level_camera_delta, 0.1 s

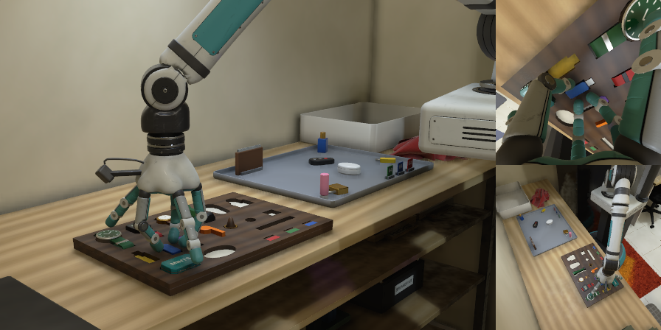R -131 361 944, 0 100 0, 69 0 72, 28, tips 0 -23 146, 113 -37 129, 13 18 147, -12 18 146, -109 -36 132. Base. Camera 1179, 0 24 97, 100 1 0

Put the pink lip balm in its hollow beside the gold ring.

R502494501500500500499t500502501i500500500m500501500r500500500l497500497
